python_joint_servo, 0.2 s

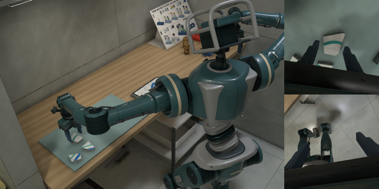R joints 147 65 -114 129 -55 99 -119, 293 -253 265, 0 0 -100, 0 -100 0, 110. L joints 66 104 -81 92 -84 76 18, 278 617 44, 0 -1 -100, 51 -86 0, 57. Torso joints 364. Base. Camera -832 646 1033, 76 -27 -59, -37 -93 -6
right.servo_j([2.567, 1.142, -1.993, 2.249, -0.957, 1.721, -2.074])
right.gripper.move(0.110)
left.servo_j([1.153, 1.822, -1.414, 1.602, -1.469, 1.322, 0.310])
left.gripper.move(0.057)
torso.move(0.364)
base.move(0.000, 0.000, 0.000)

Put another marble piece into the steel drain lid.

left.servo_j([1.152, 1.825, -1.416, 1.606, -1.472, 1.312, 0.320])
